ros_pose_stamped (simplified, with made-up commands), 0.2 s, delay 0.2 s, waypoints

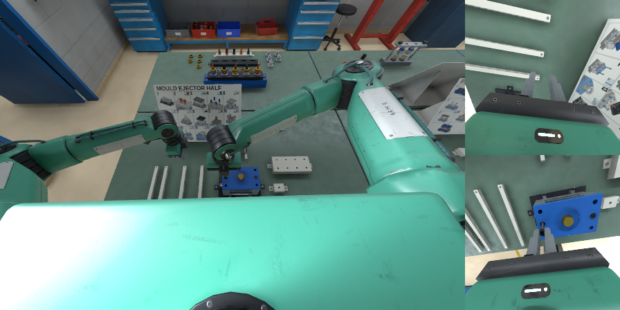R 350 21 192, -1 0 -100, 0 -100 0, 10. L 466 215 137, 0 0 -100, 100 -1 0, 30. Base. Head -2 61. Camera 121 0 748, 48 -1 -88, -3 -100 0
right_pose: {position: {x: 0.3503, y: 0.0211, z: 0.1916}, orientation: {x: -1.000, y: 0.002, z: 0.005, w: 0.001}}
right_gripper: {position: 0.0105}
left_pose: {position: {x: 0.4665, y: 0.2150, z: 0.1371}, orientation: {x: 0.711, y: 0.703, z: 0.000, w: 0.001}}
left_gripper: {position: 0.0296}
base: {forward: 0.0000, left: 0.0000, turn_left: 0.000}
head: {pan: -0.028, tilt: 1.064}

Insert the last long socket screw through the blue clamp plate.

right_pose: {position: {x: 0.3503, y: 0.0211, z: 0.1796}, orientation: {x: -1.000, y: 0.002, z: 0.001, w: 0.003}}
right_gripper: {position: 0.0000}
left_pose: {position: {x: 0.4667, y: 0.2148, z: 0.1373}, orientation: {x: 0.711, y: 0.703, z: 0.002, w: 0.002}}
base: {forward: -0.0001, left: -0.0002, turn_left: 0.000}
